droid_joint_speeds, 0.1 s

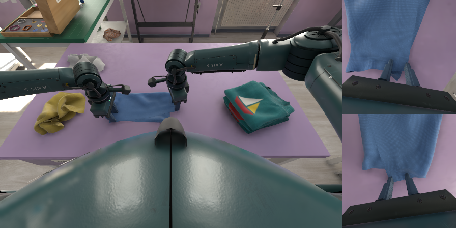R joints 84 14 -106 86 -95 72 -32, 454 -20 833, 1 0 -100, 96 27 1, 31. L joints 78 55 -101 113 -106 74 -29, 399 229 834, 2 0 -100, -100 0 -2, 31. Torso joints 396. Base. Head 0 57. Camera 98 0 1310, 54 0 -84, 0 -100 0

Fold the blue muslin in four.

[-0.01, 0.00, 0.01, -0.04, 0.02, 0.00, -0.04, 0.77, 0.02, 0.01, 0.01, 0.03, -0.01, 0.02, 0.01, 0.77, 0.000, 0.000, 0.000, 0.00, 0.00, 0.00]
